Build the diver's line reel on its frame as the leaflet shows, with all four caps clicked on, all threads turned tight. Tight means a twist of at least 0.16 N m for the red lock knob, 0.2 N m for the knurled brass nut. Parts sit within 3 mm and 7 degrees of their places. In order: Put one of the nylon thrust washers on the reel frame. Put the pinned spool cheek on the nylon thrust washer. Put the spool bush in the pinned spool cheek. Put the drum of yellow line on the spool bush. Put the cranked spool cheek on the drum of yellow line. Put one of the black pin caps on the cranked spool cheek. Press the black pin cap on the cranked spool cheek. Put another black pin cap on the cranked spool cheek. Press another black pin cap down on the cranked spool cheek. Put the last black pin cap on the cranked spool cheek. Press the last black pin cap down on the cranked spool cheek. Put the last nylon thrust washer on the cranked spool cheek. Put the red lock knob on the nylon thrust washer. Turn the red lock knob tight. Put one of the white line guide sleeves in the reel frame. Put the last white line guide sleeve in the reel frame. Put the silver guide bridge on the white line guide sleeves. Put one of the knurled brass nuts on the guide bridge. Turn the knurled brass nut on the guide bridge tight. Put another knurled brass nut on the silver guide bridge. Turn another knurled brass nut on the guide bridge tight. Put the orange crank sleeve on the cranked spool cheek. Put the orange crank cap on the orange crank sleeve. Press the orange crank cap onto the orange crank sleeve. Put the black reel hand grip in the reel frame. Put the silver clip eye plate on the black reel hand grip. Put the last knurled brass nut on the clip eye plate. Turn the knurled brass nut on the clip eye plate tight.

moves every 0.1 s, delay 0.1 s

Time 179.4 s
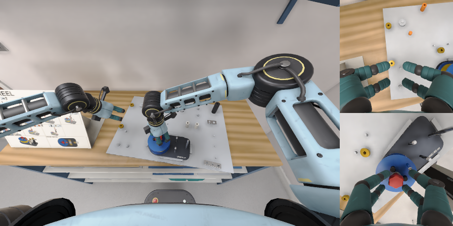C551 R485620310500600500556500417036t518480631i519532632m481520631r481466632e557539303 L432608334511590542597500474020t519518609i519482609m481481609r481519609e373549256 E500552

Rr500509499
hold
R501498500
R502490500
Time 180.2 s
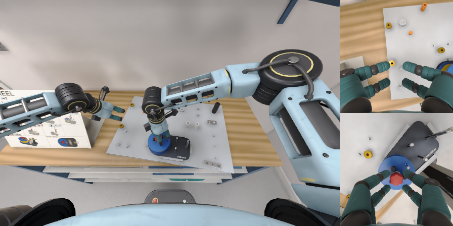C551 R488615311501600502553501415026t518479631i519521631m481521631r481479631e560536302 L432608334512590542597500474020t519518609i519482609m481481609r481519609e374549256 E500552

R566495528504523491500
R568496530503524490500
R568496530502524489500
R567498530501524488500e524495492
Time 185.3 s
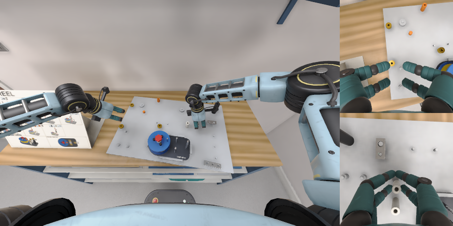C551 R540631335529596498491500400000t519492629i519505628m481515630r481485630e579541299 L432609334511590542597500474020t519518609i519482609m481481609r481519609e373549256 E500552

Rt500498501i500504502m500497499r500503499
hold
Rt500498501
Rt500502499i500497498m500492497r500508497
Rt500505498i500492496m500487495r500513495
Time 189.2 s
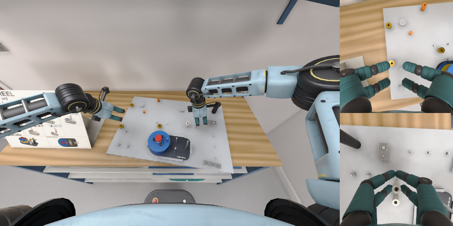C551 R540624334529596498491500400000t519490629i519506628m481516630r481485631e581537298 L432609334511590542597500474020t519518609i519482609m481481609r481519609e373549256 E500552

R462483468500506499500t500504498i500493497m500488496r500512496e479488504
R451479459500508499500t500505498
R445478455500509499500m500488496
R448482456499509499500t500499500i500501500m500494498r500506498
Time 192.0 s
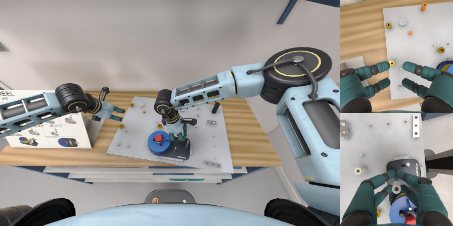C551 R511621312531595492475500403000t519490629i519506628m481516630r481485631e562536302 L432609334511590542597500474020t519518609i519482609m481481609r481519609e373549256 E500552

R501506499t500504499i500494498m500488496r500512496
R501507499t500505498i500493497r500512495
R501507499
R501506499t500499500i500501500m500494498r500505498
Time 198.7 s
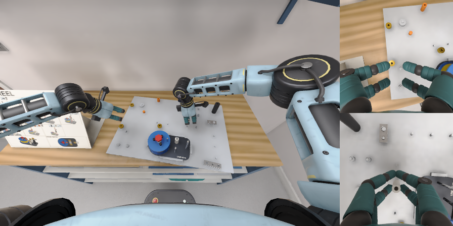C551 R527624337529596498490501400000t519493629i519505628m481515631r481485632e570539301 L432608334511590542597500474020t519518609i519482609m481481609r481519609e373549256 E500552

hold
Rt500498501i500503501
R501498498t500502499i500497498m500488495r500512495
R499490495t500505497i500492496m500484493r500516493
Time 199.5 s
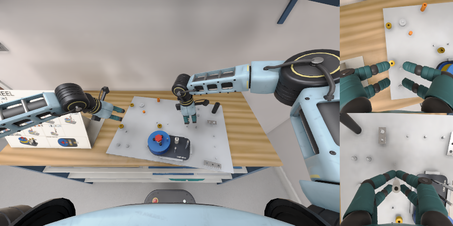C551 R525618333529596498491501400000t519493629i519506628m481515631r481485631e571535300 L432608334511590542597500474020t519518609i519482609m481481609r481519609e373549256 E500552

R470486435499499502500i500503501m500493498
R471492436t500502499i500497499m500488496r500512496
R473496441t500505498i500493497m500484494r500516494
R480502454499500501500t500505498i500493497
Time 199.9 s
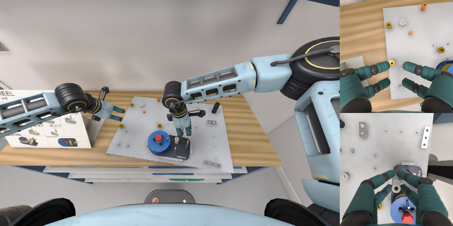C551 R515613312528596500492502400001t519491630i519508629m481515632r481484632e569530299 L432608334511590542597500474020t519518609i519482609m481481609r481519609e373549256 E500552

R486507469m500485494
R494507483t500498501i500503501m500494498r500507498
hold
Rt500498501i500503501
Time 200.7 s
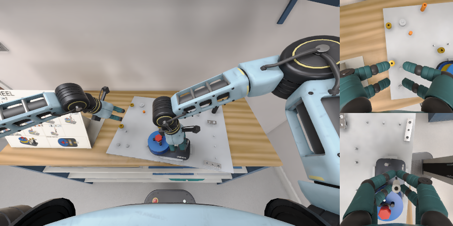C551 R508614299527596499492501400000t519493629i519506629m481515632r481485632e564530300 L432608334511590542597500474020t519518609i519482609m481481609r481519609e373549256 E500552

R500501500t500497501i500503501m500493498r500507498
R500503500
R501505499
R501506499t500502499i500497498m500488495r500512495
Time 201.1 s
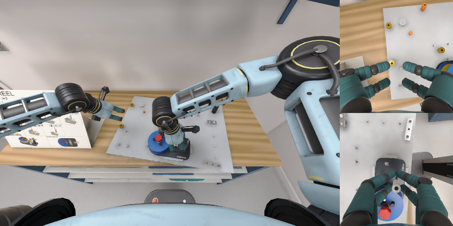C551 R508615299527596499492501400001t519491630i519508629m481515632r481485632e563531300 L432608334511590542597500474020t519518609i519482609m481481609r481519609e373549256 E500552

R501506499t500505498i500493497m500484494r500516494
R501506499t500505498i500493497
R501506499r500515494
R501507499t500498501i500504502m500493498r500507498
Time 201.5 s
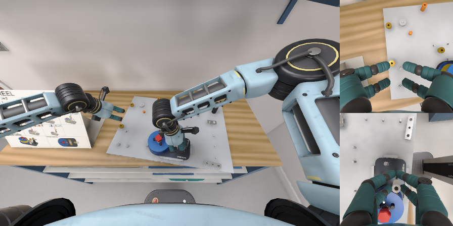C551 R508617299527596499492501400000t519493629i519505628m481515632r481485632e563532301 L432608334511590542597500474020t519518609i519482609m481481609r481519609e373549256 E500552

R501507499
R501507499i500503501
R501506499t500502499i500497498m500488495r500512495
R501506499t500505497i500492496m500484493r500516493
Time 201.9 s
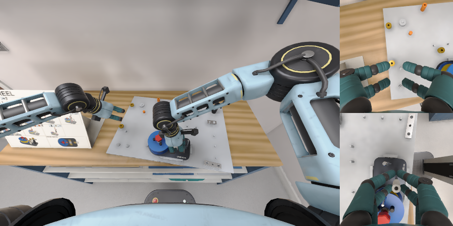C551 R508620299527596499492501400001t519491630i519508630m481515632r481484632e562533301 L432608334511590542597500474020t519518609i519482609m481481609r481519609e373549256 E500552

R501506499t500505498
R501507499t500503499i500495498m500485494
R501507498t500497502i500503502m500494498r500507498e495499500
R501506498t500497501e495499500
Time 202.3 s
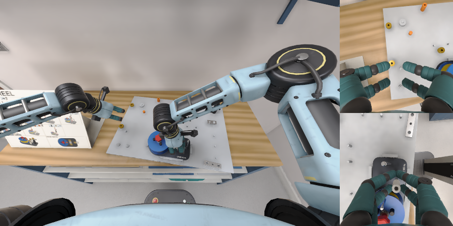C551 R508622299527596499492501400000t519493629i519506628m481515631r481485632e562535301 L432608334511590542597500474020t519518609i519482609m481481609r481519609e373549256 E500552

R501506499i500503501m500493498e497503501
R501506499t500502499i500497499m500488496r500512496e498504501
R501507499t500505497i500493496m500484493r500516493e497505501
R501506499t500505498m500485494e497504501
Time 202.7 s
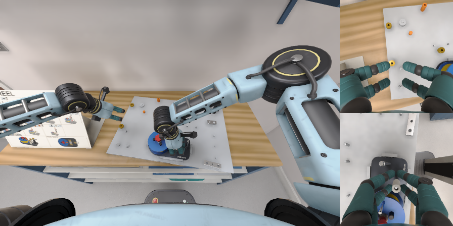C551 R508625299527596499492501400000t519491629i519507629m481515632r481485632e560535302 L432608334511590542597500474020t519518609i519482609m481481609r481519609e373549256 E500552

R501506499m500485494e497505501
R501506499t500498502i500504502m500494498r500507498e497505501
R501507499
R501507499t500498501
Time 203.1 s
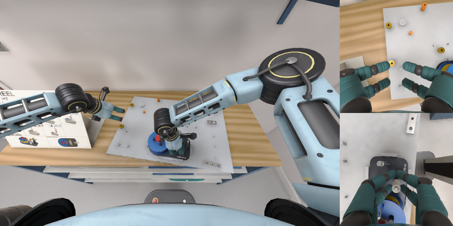C551 R508627299527596499492501400000t519492629i519506628m481515632r481485632e560536302 L432608334511590542597500474020t519518609i519482609m481481609r481519609e373549256 E500552

R501506499t500502499i500497499m500489496r500512496
R500504499t500498501i500503502m500496500r500505499
Rm500495499r500506498
Rm500494499
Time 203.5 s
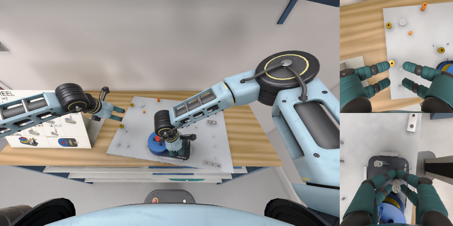C551 R508630299527596499492501400000t519492630i519508629m481515632r481485632e559538302 L432608334511590542597500474020t519518609i519482609m481481609r481519609e373549256 E500552

Rm500493498r500507498
R501500499m500492498r500508498
Rt500494500i500506500m500498498r500503498
Rt500490500i500510500m500503498r500498498
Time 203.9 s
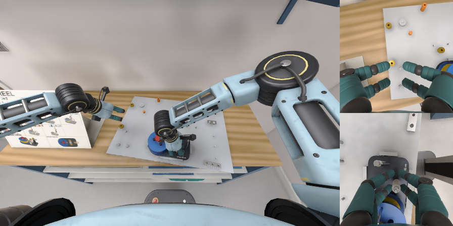C551 R508630299527596499492501400006t519489631i519511631m481515632r481484632e559538302 L432608334511590542597500474020t519518609i519482609m481481609r481519609e373549256 E500552

Rm500504498r500497498
Rm500504498r500497498
Rm500503500r500497500
Rr500497501
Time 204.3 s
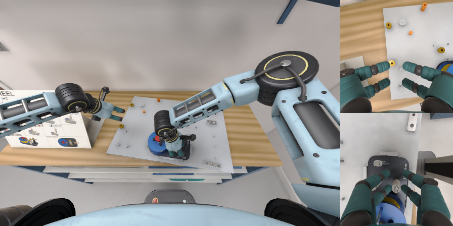C551 R508630299527596499492501400024t519480631i519520631m481518630r481482630e559538302 L432608334511590542597500474020t519518609i519482609m481481609r481519609e373549256 E500552

R501498499m500502501
R501490499
R501480499
R501468499
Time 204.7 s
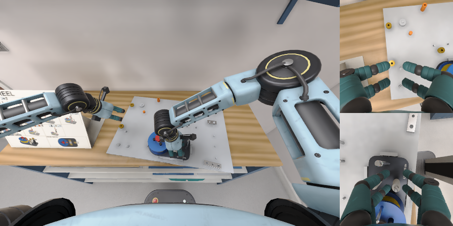C551 R508628299527596499492501400025t519479631i519521631m481521631r481479631e559537302 L432608334511590542597500474020t519518609i519482609m481481609r481519609e373549256 E500552

R501460499
R501462499
R501471499
R501483499500500499500
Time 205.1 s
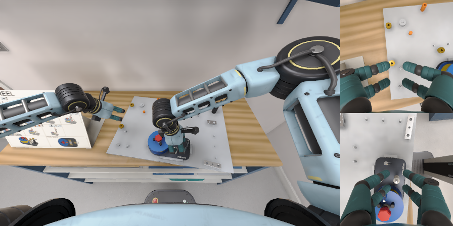C551 R508615299526596499492501400026t519479631i519521631m481521631r481479631e563531300 L432608334511590542597500474020t519518609i519482609m481481609r481519609e373549256 E500552

hold
hold
hold
hold
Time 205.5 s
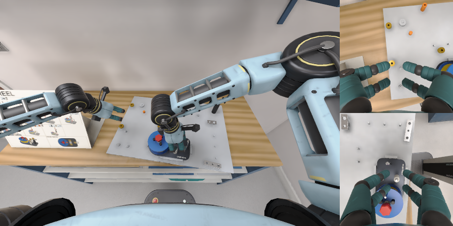C551 R508612299527596499492501400026t519479631i519521631m481521631r481479631e563529300 L432608334511590542597500474020t519518609i519482609m481481609r481519609e373549256 E500552

Rt500493502i500507502m500507502r500493502
Rt500479504i500521504m500521504r500479504
Rt500465502i500536502m500535502r500464502
Rt500464498i500538498m500538498r500462498
Rt500474496i500528496m500528496r500472496
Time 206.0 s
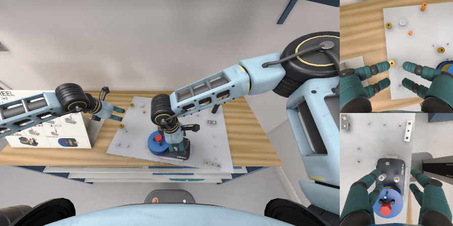C551 R508612299527596499492501400076t519453635i519545635m481545635r481455635e563529300 L432608334511590542597500474020t519518609i519482609m481481609r481519609e373549256 E500552

hold
hold
hold
R505496498t500506500i500495500m500494500r500505500
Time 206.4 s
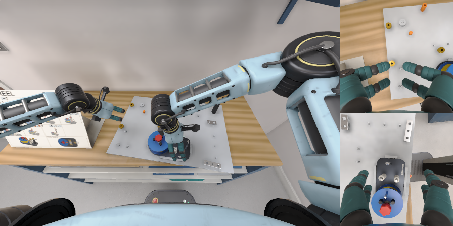C551 R508612299527596499492501400112t519434631i519565632m481565631r481435631e563529300 L432608334511590542597500474020t519518609i519482609m481481609r481519609e373549256 E500552

R508493497500500499500t500512500i500489500m500488500r500511500
R513493495t500511500m500488500r500511500
R516495494500501498500t500511499i500490499m500489499r500510499
R519498492499501498500t500511499i500490499m500489499r500510499
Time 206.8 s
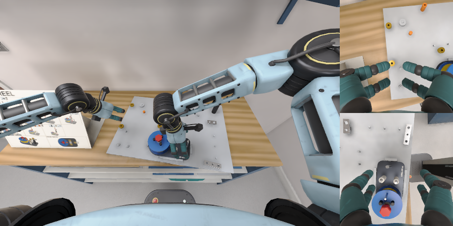C551 R512610298528596499492501400091t519447631i519555632m481553631r481446632e566527299 L432608334512590542597500474020t519518609i519482609m481481609r481519609e373549256 E500552

R520500492499502497500t500511496i500490500m500488495r500511499
R521501492499502497500t500513488i500489493m500487488r500512492
R522501492500502497500t500517483i500488488m500482483r500513487
R523502491500501497500t500514485i500483483m500486485r500516483
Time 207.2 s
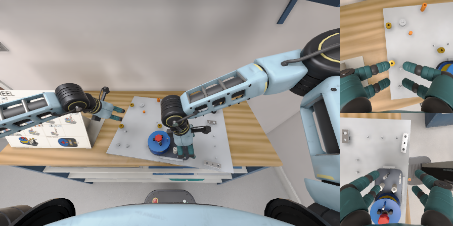C551 R518610296531595498490501401066t519461624i519543629m481540624r481458628e570527298 L432608334512590542597500474020t519518609i519482609m481481609r481519609e373549256 E500552

R523502491499501497500t500510489i500486485m500489488r500513486
R522503491499501496500t500508494i500489489m500492493r500510490
R522503492499502496500t500507497i500492493m500493496r500508494
R522503492t500503499i500493496m500498498r500507496
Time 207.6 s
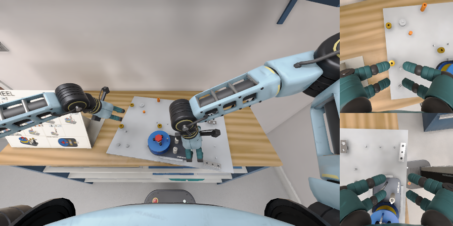C551 R526611293535594497489501401035t518476610i519527612m481525611r481473612e575526297 L432608334512590542597500474020t519518609i519482609m481481609r481519609e373549256 E500552

R522503492499502497500t500502500i500498498m500498499r500502498
R522503491499501497500t500501500i500498499m500498500r500502499
R522503491499501497500i500498499r500502499
R522504491499501497500m500498500
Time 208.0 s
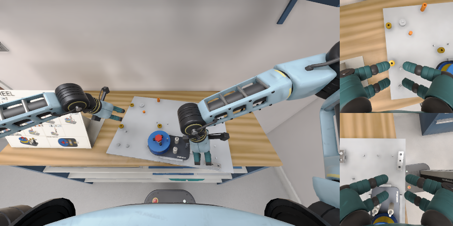C551 R533612290538592495487500401028t519479610i519523610m481522609r481477609e580526295 L432608334512590542597500474020t519518609i519482609m481481609r481519609e373549256 E500552

R521505492499502497500r500501500
R521506492500502497500
R521506492500502497500
R521508492500501497500e508500496
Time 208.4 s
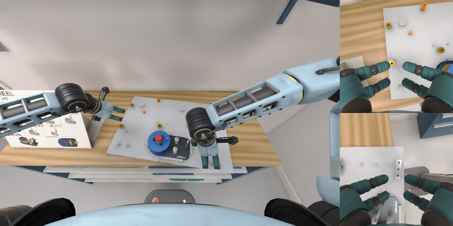C551 R541614288541591494485500401026t519479609i519521609m481521609r481479609e585527293 L432608334512590542597500474020t519518609i519482609m481481609r481519609e373549256 E500552

R520509492499501497500
R518511492499501497500
R517513493499501497500
R514516494
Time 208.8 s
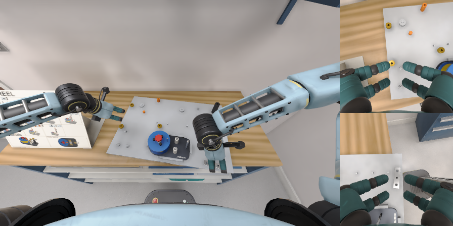C551 R548618285544590492483499401026t519479609i519521609m481521609r481479609e588527292 L432609334511590542597500474020t519518609i519482609m481481609r481519609e373549256 E500552

R511518495500501498500e505516503
R507519497e506522504
R504520498e504522505
R502519499e501519505
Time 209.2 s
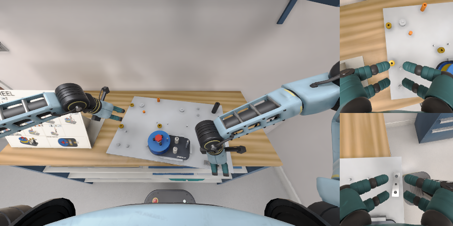C551 R551625284546589491482499402026t519479609i519521609m481521609r481479609e590534293 L432608334511590542597500474020t519518609i519482609m481481609r481519609e373549256 E500552

R501517498e501518504
R501515498e501517503
R501514499e502516502
R501512499
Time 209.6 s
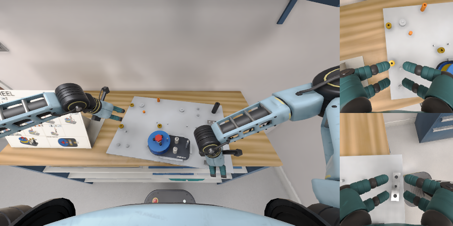C551 R551631284546588491482499402026t519479609i519521609m481521609r481479609e590539294 L432608334511590542597500474020t519518609i519482609m481481609r481519609e373550256 E500552

R500510499
R500506499
hold
hold
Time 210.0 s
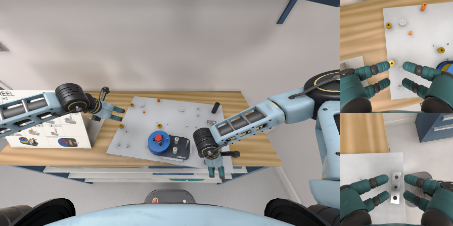C551 R551634284546589491482499402026t519479609i519521609m481521609r481479609e589543295 L432608334511590542597500474020t519518609i519482609m481481609r481519609e373549256 E500552

hold
R501507500e503509500
R501514501501500501500e505518499
R501518500e502520500
R501516500e501515500
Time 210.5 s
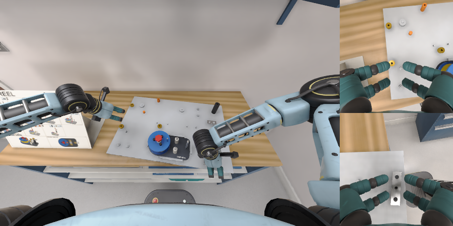C551 R551638284545589492482500402026t519479609i519521609m481521609r481479609e590546295 L432609334511590542597500474020t519518609i519482609m481481609r481519609e373549256 E500552

R500510499
hold
hold
Rt500505500i500495500m500495500r500505500
hold
